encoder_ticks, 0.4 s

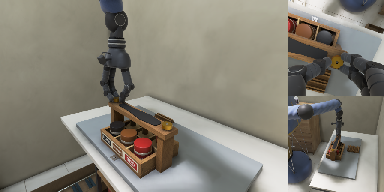R joints 112 24 -108 106 -76 17 63, 725 -38 178, -1 0 -100, -30 95 0, 19, tips 0 -22 176, 15 20 178, -15 19 178. Torso joints 535. Base. Camera 445 -565 376, 58 75 -31, 80 -60 3
3320,2316,817,3249,1181,2242,2766,19,0,-22,176,15,20,178,-15,19,178,535,0,0,2048

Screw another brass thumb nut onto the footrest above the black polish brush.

3290,2332,858,3253,1156,2223,3267,4,0,-10,172,15,11,175,-15,10,175,535,0,0,2048
